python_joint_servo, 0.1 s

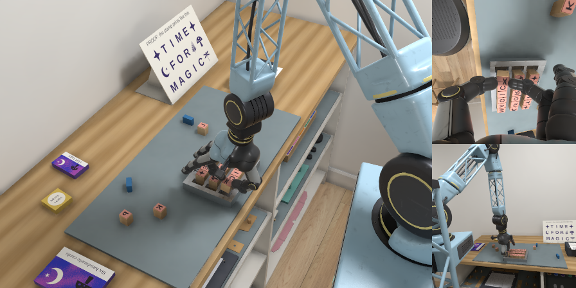R joints 33 41 3 137 2 -9 -24, 475 -231 68, 18 -7 -98, 97 -14 19, 18, tips 0 -24 158, 30 105 171, 0 18 160, -30 107 171. Torso joints 663. Base. Camera 199 599 996, 26 -69 -67, -94 -35 0
arm.servo_j([0.581, 0.723, 0.059, 2.384, 0.035, -0.157, -0.425])
arm.gripper.move(0.018)
arm.move_thumb(0.000, -0.024, 0.158)
arm.move_index(0.030, 0.105, 0.171)
arm.move_middle(0.000, 0.018, 0.160)
arm.move_ring(-0.030, 0.107, 0.171)
torso.move(0.663)
base.move(0.000, 0.000, 0.000)

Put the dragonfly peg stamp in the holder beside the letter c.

arm.servo_j([0.601, 0.725, 0.071, 2.381, 0.025, -0.156, -0.427])
arm.gripper.move(0.004)
arm.move_thumb(0.000, -0.021, 0.157)
arm.move_index(0.030, 0.106, 0.171)
arm.move_middle(0.000, 0.014, 0.159)
arm.move_ring(-0.030, 0.106, 0.171)
